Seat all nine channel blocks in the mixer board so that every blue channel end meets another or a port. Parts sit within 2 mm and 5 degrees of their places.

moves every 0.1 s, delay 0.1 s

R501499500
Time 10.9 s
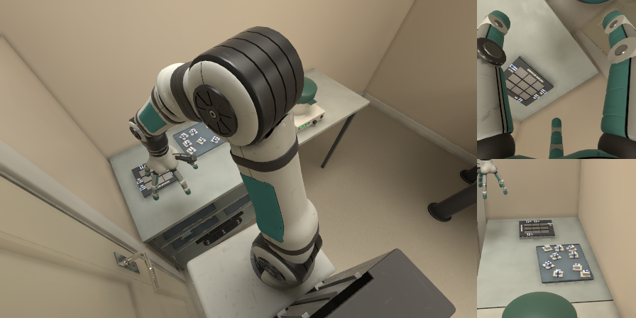C553 R440658352500600500413500450158t500410647i585472647m553573647r447573647l415472647e503533302

R505499505500505500500t500504500i496501500m498497500r502497500l504501500
R511499513500512500500t500507500i493502500m496494500r504494500l507502500
R520499526500523500500t500510500i491503500m494492500r506492500l509503500
R528499538500534500500t500510500i491503500m494492500r506492500l509503500
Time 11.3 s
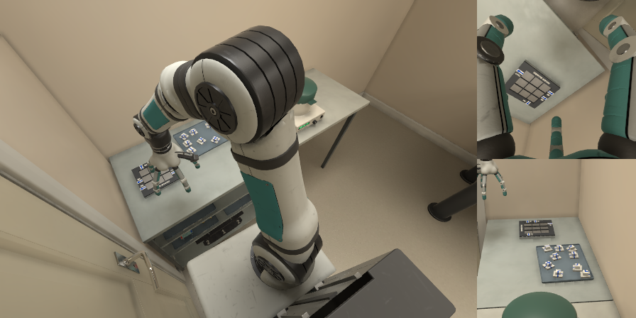C553 R445658358500600500405500467149t500418647i578474647m548567647r452567647l422474647e504533304

R533499547500541500500t500508500i490503500m494492500r506492500l510503500
R536499551500544500500t500506500i496501500m498497500r502497500l503501500
R536500550501544500500t500504500i496501500m498497500r502497500l503501500
R534500547501541500500t500498501i494502501m496495501r504495501l506502501
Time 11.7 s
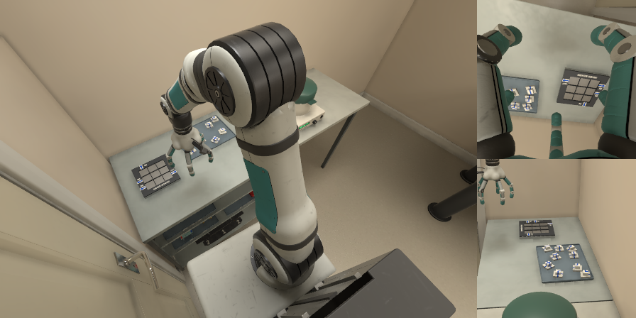C553 R459658379500600499405500531132t500427647i570477647m544560647r456560647l429477647e506535312

R528499538501534500500t500510501i477508500m485480500r515480500l524508500
R520499527500524500500t500499499i500500499m500499499r500499499l500500499
R511499515501514499500t500501499i502500499m501501499r499501499l498500499
R505499505t500497499i511497499m507509499r493509499l489497499
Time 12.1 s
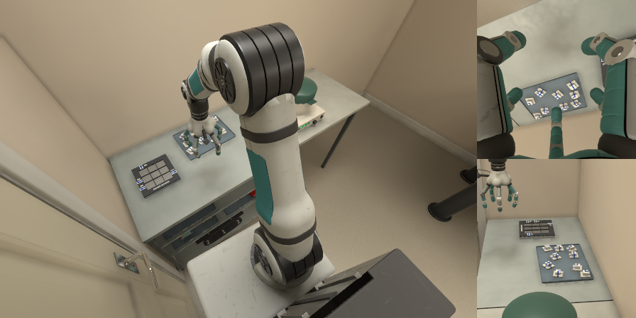C553 R467658391499600499422500563115t500430647i560480647m537551647r463551647l439480647e507537318

hold
hold
hold
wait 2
R502499499
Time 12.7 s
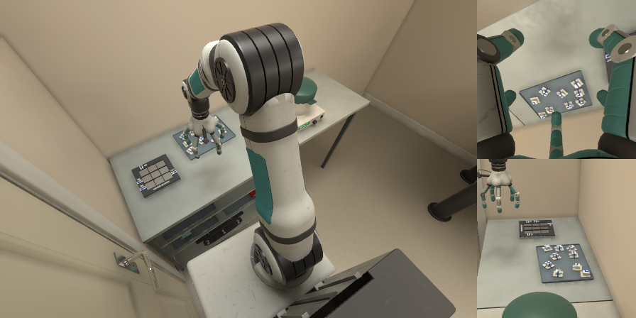C553 R467658392500600500424500565127t500428647i568478647m542558647r458558647l432478647e507537318

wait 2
Rt500502500i499500500
Rt500506500i496501500m498497500r502497500l503501500
R501500499t500509500i493502500m496494500r504494500l507502500
R501501499t500511500i491503500m494492500r506492500l510503500
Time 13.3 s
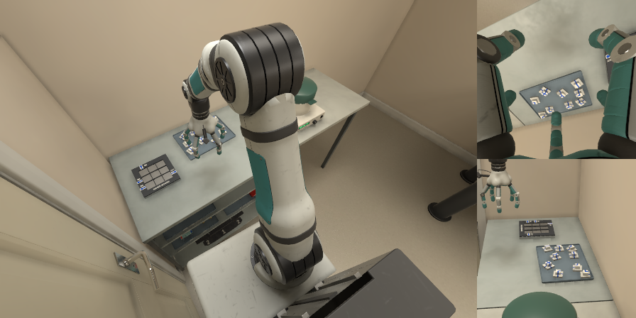C553 R468658392500600500424500565125t500431647i567478647m542557647r458557647l432478647e507537318

Ri490503500m493491500r507491500l511503500
Rt500505500i489503500m493491500r507491500l511503500
Rt500503500i489504500m493490500r507491500l511504500
Rt500504500i489504500m493490500r507490500l511504500
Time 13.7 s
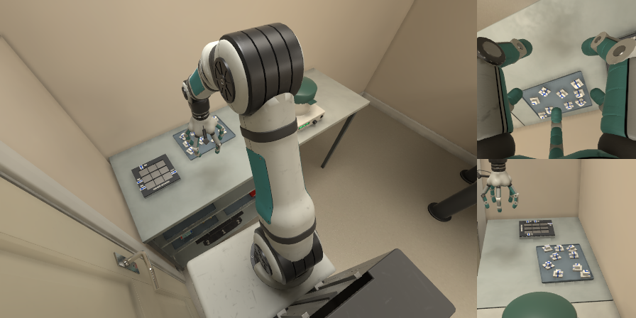C553 R468659392500600500424500565098t500442647i554482647m533546647r467546647l446482647e507537319

Rt500506500i489504500m493490500r507490500l511504500
Rt500508500i489504500m493491500r507490500l511504500
Rt500510500i488504500m493491500r507491500l511504500
Rt500511500i488503500m493491500r507491500l511504500 B504495502
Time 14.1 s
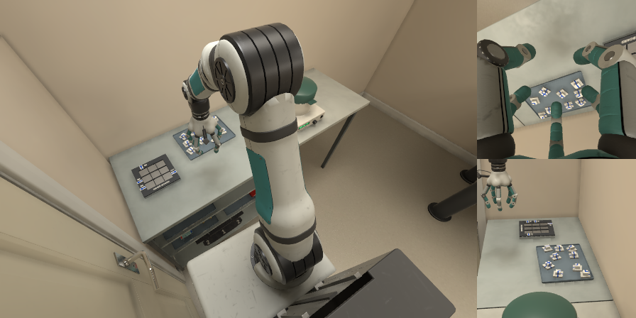C553 R468659392500600500424500565075t500449647i541487647m525534647r475534647l459487647e507537319

Rt500511500i489503500m493490500r507491500l511503500 B512485505
Rt500511500i495501500m497496500r503496500l505501500 B521473509
R503500504499500501500t500511500i495502500m497496500r503495500l506501500 B529463513
Rt500505500i499501500m499499500r501499500l502501500 B534457515
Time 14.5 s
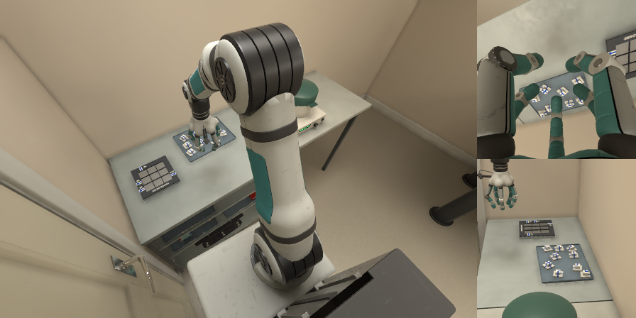C553 R468658393500600500424500565051t500463647i530490647m519526647r481526647l469490647e509537323

Rt500506497i489504496m493490496r507490496l511504496 B536454516
Rt500501500i499500500m499499500r501499500l501501500 B535456516
R500499498t500504500i499500500m500500501r500500501l500500501 B532461514
Rt500509497i489504495m493490495r507490495l512504495 B525469511
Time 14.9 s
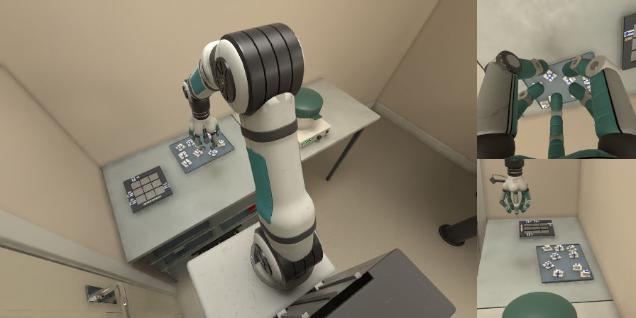C553 R467659392500600500424500565039t500469646i525492646m515521646r485521646l475492646e508537320

Rt500500501i501500500m501501500r499501500l499500500 B516479508
Rt500499501i502499501m501501500r499501500l499499500 B507490504
Ri507498503m504506503r496506503l493497503
hold
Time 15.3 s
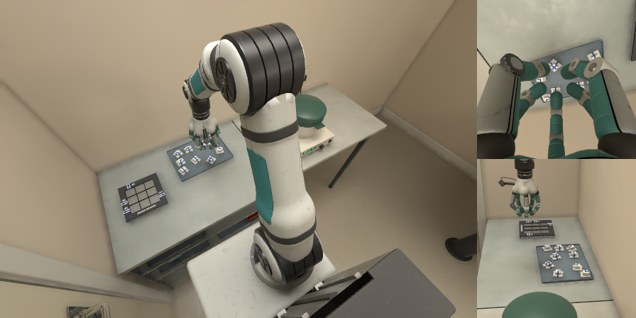C553 R467659391500600500424500565036t500472646i524492645m515520645r485520645l476492645e507537317

hold
Rl499500500
hold
hold
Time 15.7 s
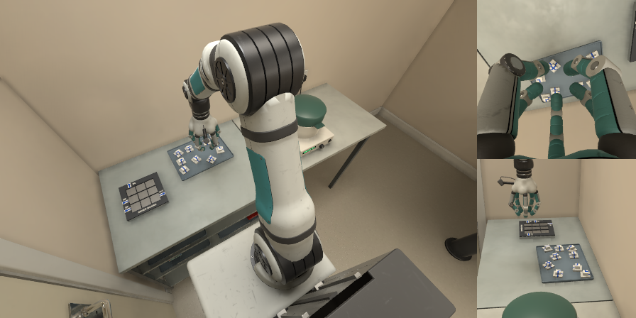C553 R468659392500600500424500565040t500472647i527492646m516522647r484522647l474491647e508537319

hold
hold
R501501499
R501506500e500507501
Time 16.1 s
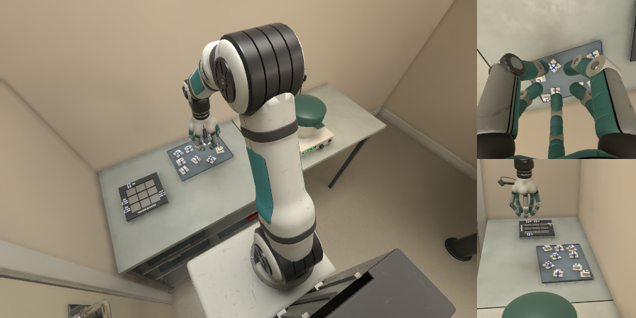C553 R468659392500600500424500565040t500472647i527492646m516522647r484522647l473491646e507537319

R501513500e500515500
R501519500e500521500
R501524499e499523502
R501526499e499523503
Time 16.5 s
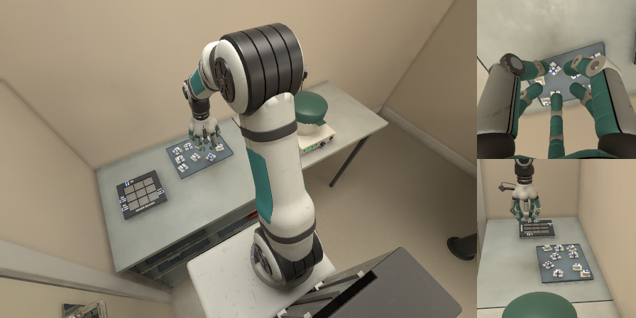C553 R467660392500600500424500565040t500472647i527492646m516522647r484522647l473491646e507538319

R502522499e499522501
R502520499e500521500
R502520499e500521501
R501520500e499521501
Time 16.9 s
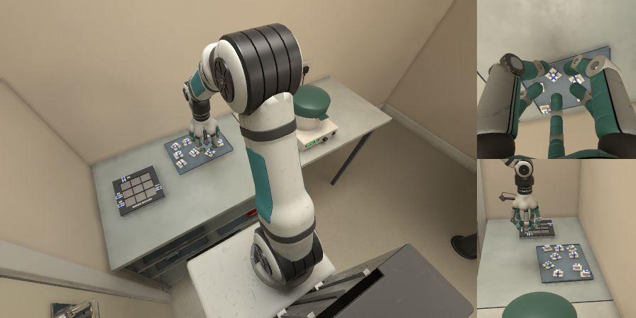C553 R468660392500600500424500565040t500472647i527492646m516522647r484522647l473491646e507537319

R501519500e500521501
R501518500e500521500
R501515499e501520498
R501508499e501514497
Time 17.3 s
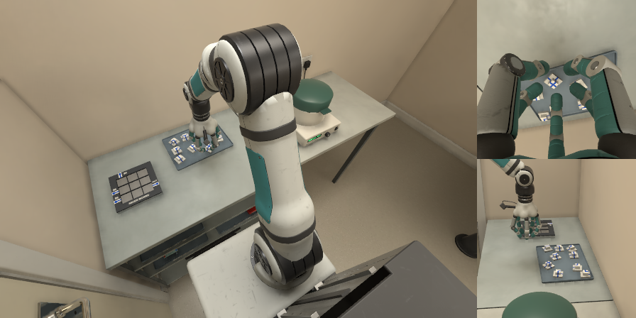C553 R468660392500600500424500565040t500472647i527492646m516522647r484522647l473491646e507537319

hold
R501499500
hold
hold
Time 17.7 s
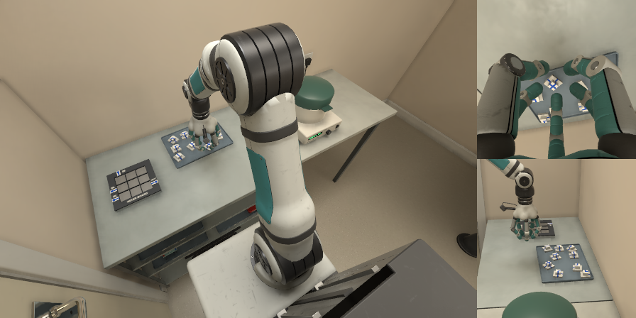C553 R467659392500600500424500565040t500472647i527492646m516522647r484522647l473491646e507537319

hold
R500506507500498500500
R499513517500496500500
R497522528500493500500
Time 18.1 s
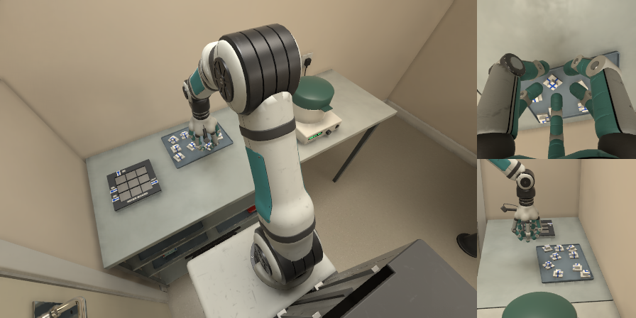C553 R467660394500600500422500563040t500472647i527492646m516522647r484522647l473491646e507538320

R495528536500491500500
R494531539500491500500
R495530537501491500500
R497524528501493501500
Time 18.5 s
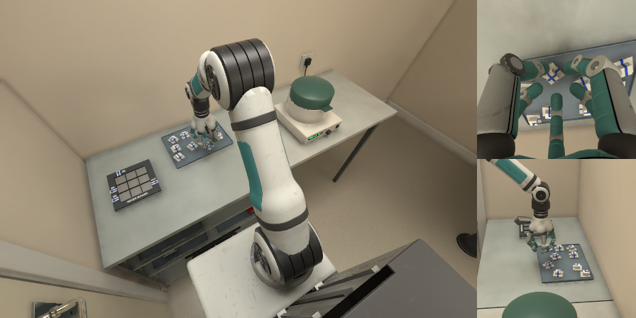C553 R465673410500600499415501553040t500472647i527492646m516522647r484522647l473491646e502549334

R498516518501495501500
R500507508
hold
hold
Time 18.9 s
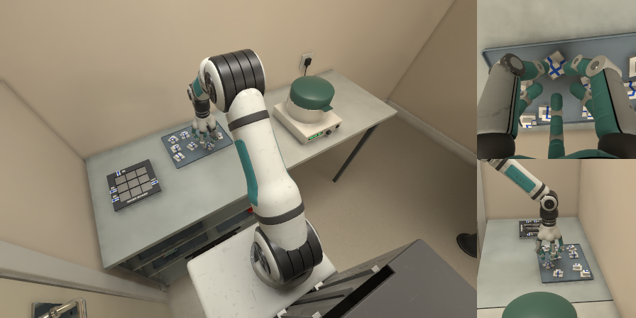C553 R464679416500600500412500547040t500472647i527492646m516522647r484522647l473491646e499556342

hold
hold
R497498506
R494496513500499500500
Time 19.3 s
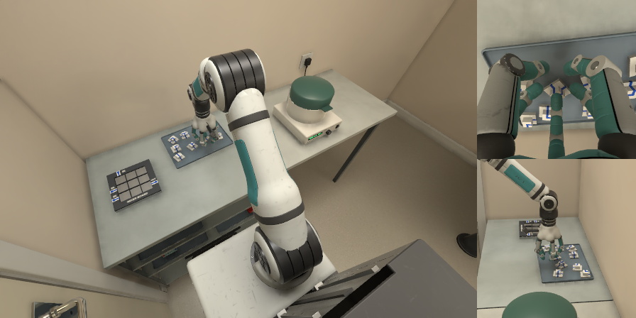C553 R463679417500600500412500547040t500472647i527492646m516522647r484522647l473491646e499557342

R490497520500498500500
R488499523
R489501521500499500500
R492502515501499500500
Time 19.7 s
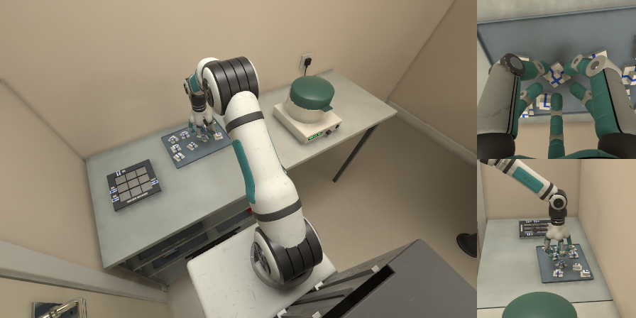C553 R458678426500600499411500546040t500472647i527492646m516522647r484522647l473491646e496564347

R496502507
hold
hold
hold
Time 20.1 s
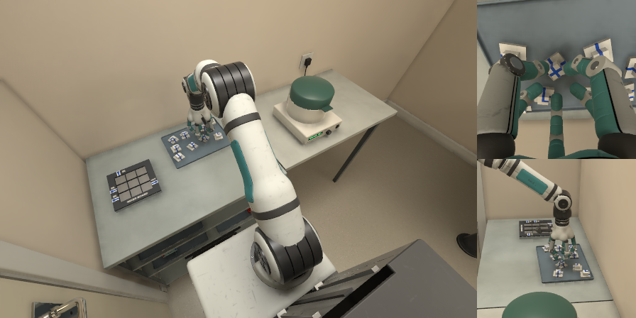C553 R457679428500600500411500545040t500472647i527492646m516522647r484522647l473491646e495566348

R501504500
R501509501500499500500
R500514501
R500515501
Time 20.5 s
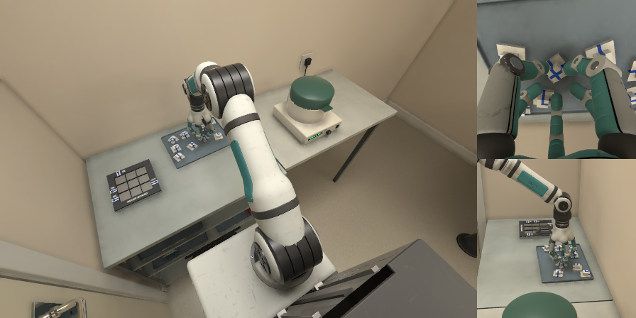C553 R457683429500600500410500544040t500472647i527492646m516522647r484522647l473491646e495568349

R501513500
R501509500t500502500i499500500m499498500r501498500l501500500
R501504500t500505500i496501500m497496500r503496500l504501500
R501502499t500505500m497496500r503496500
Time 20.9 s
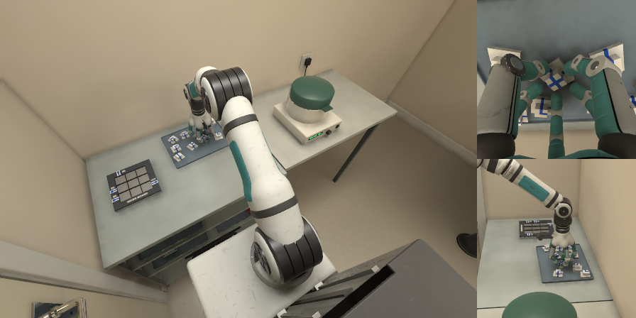C553 R457688429500600500410500544036t500474647i526492646m515521647r485521647l474491646e494571351

Rt500505500i496501500m497496500r503496500l504502500
Rt500505500i496501500m497496500r503496500l504502500
Rt500505500i496501500m497495500r503496500l504502500
Rt500505500i496501500m497495500r503495500l505501500
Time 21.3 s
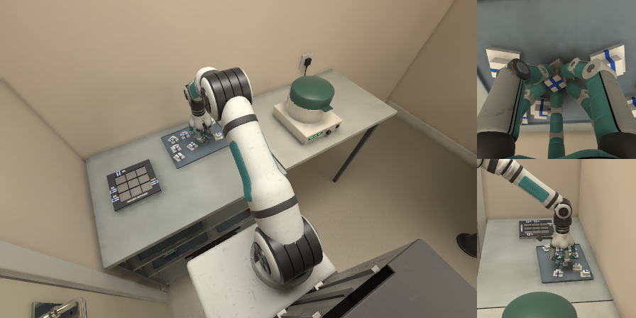C553 R457688429500600500410500544024t500480647i521493646m512516647r488516647l479494647e494571351

Rt500501500i495501500m498497500r503495500l505501500
Rt500500499i495501500m500499499r500499499l505501500
Rt500500499i495502500l500500499
Rt500504498i497501498m496495497r504495497l504502497
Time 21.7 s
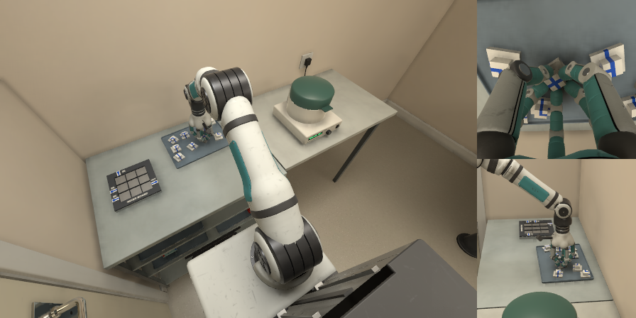C553 R457688429500600500410500544024t500479647i517494647m512516647r489516647l482494647e494571351

R501498499t500510496i490503494m491488493r509487493l512504493
R501489500t500515493i484505489m487483489r513482489l520506489
R500478499t500512495i487504492m490486492r510486492l516505492
R495467494500501500500t500512494m492487492r508487492
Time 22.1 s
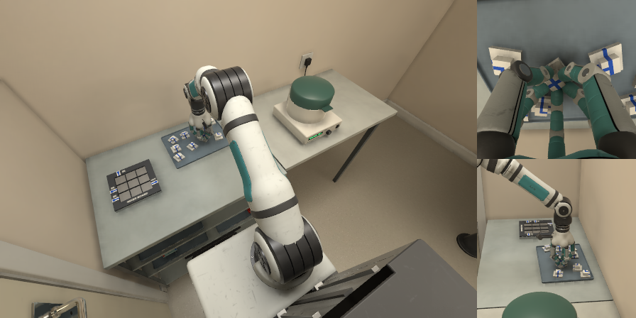C553 R457685429500600500410500544018t500481647i516495646m509514646r491513647l483495646e494570350

R487462487500503500500
R474472475500506500500i487504492r507486491
R464486464500509500500
R458495459500511500500
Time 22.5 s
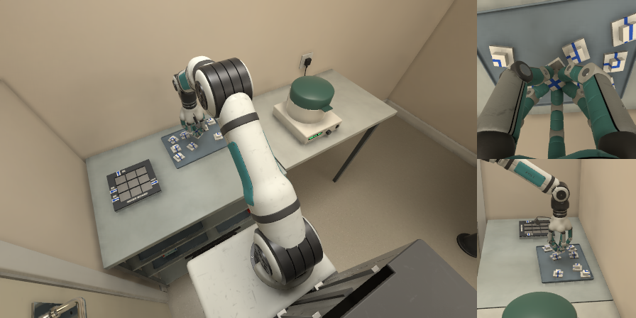C553 R448673421500600500413500550018t500481647i516495646m509514647r491513647l483495646e493562344

R457498459500511500500t500513493i486504492m493486492r508485491l516505491
R457499459499510500500t500515492i484505490m492485490r509484489l518505489
R458499458499510500500t500516491i482506489m490483489r510482488l520506488
R458499459500510501500t500517491i481506488m490482488r510481487l521506487
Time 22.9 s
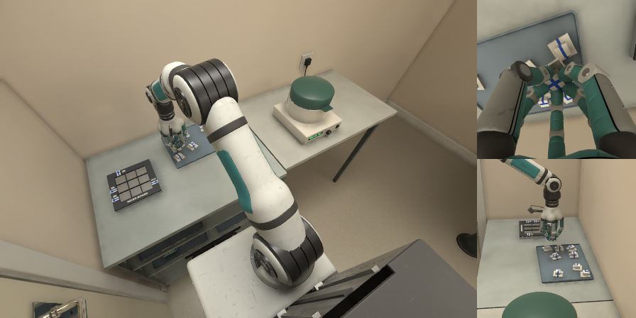C553 R427672401501600500424501565018t500481647i516495646m509513646r491513647l483495646e484558333

R458499459500510501500t500516491
R458499459499511500500
R458499459499511500500
R458499459500510501500
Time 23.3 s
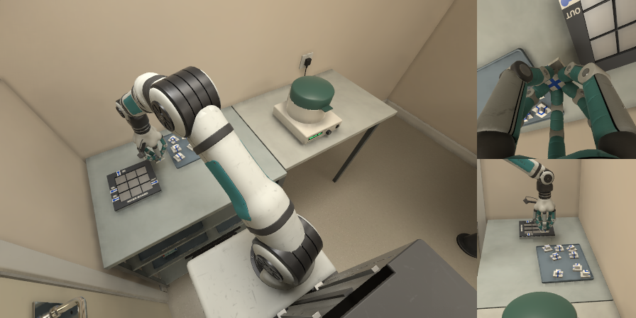C553 R409672383501600500435501576018t500481647i516495646m509513646r492513647l483495646e476559326

R459499459500510501500
R462503462500510500500m491482489r509481488
R467508467499508500500
R478512478499505501500
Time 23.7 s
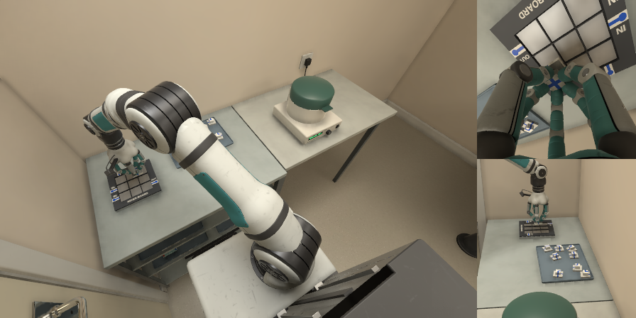C553 R393673369501600500446501584018t500481647i516495646m509513646r492513647l483495646e469561321

R490514489500503501500
R497508496
Rt500517491i480505488r508481488l521505488
hold
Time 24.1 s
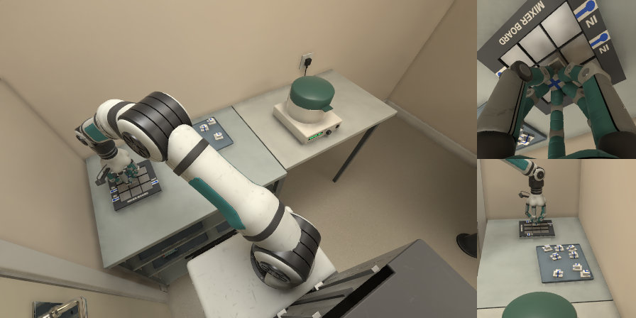C553 R389678364501600500449501586018t500481647i516495646m509513647r492513647l483495646e465565319

hold
hold
Rt500517490m492482489r507481488l521505487
R502502500
R502509501499500499500
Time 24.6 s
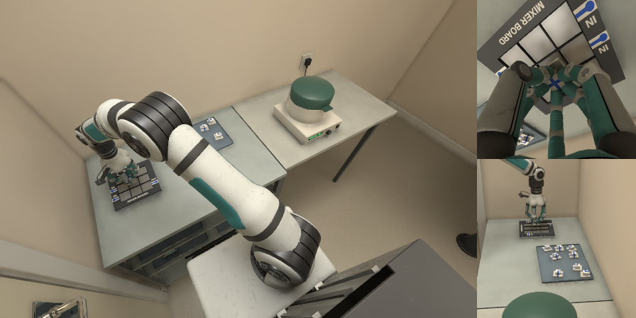C553 R389678364501600500449501586018t500481647i516494646m509513646r491513647l483494646e465565319

R502512501499500498500
R502511501
R501508500t500509495i490503494m496491495r504490495l511503494
R501507500t500500501i499500500m500499500r500499500l501500500
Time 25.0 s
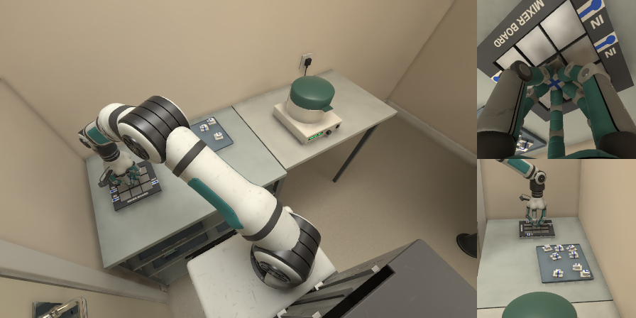C553 R389684364503600499449502586018t500480647i516494646m509513647r491513647l483494647e463568321

R501505499t500499500i501500500m500501500r500501500l499500500
hold
Rt500500499i501500499m501501499r499500499l500500499
Rt500499499r499500499l499500499
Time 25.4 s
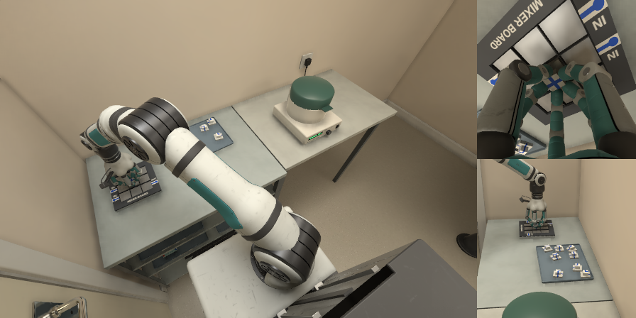C553 R389685364503600499449502586021t500478647i517494646m509515647r491514647l481494647e463569321

Rt500496500i503499500m503503500r497503500l497499500
Rt500496500i503499500m503503500r497503500l496499500
Rt500498500r497503500l497499500
Rt500501499m502502500r498503500l499500500
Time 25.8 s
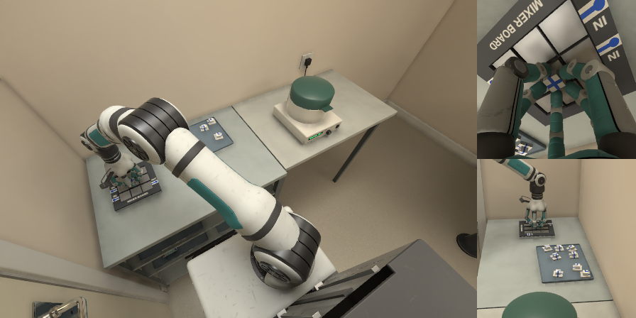C553 R389685364503600499449502586028t500475647i520493646m512517646r488517646l478493647e463569321

Rr499502500
Rt500502500i501500501
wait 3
R501490500
R503481501
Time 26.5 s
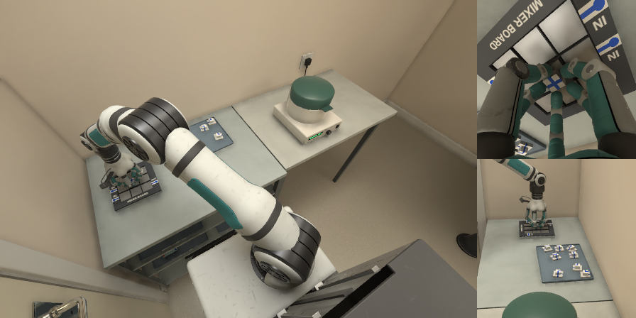C553 R389685364503600499449502586030t500477647i522493647m513519646r487519646l478493647e463568321

R512476509500498501500
R523477518500496501500t500498500i502500500m501501500r499501500l499500500
R534485528500494500500t500495500i505499500m503504500r497504500l495499500
R542494534500493500500
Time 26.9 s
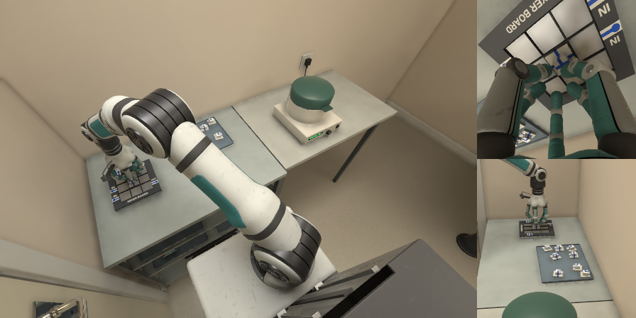C553 R395676370501600499445501584031t500476647i522493647m513519646r486519646l478493647e470562322

R545498536500492501500
R545499537501492501500
R544499537501492500500
R544501536500492500500
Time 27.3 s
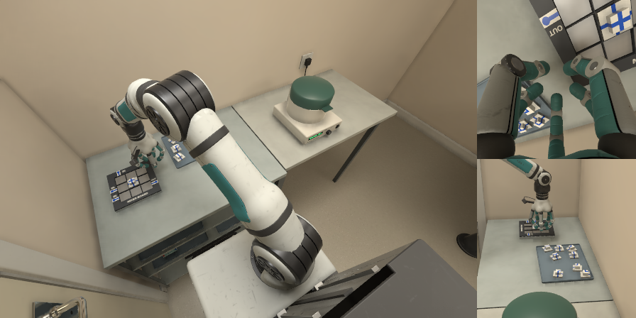C553 R411675384500600499437501578039t500472647i526492647m516522646r484523646l473492647e476559327

R540505532500493501500
R534511527501494501500
R522515517501496500500
R510515508
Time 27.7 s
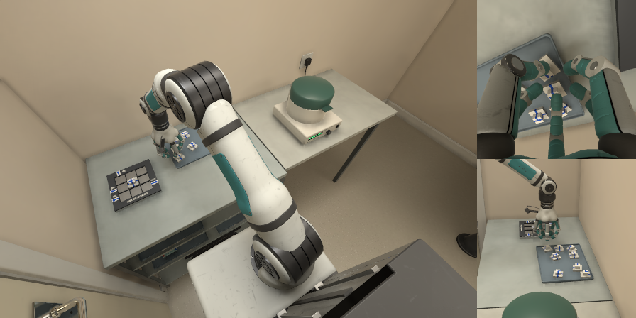C553 R428678398499600500429500570040t500472647i526492647m516522646r484523646l473492647e483559334

R504509502
R502502500
hold
R501499500500499500500
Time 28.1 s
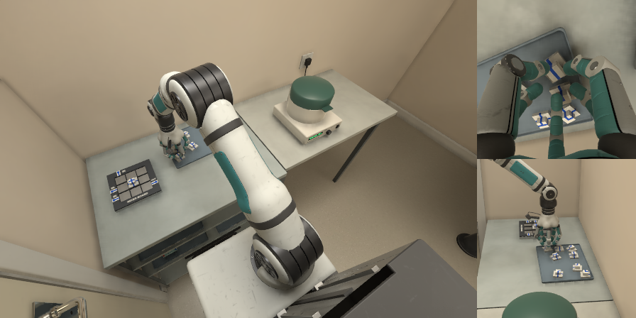C553 R430683400500600500428500569040t500472647i526492647m516522646r484523646l473492647e483561336

hold
hold
R502504498
R502509497
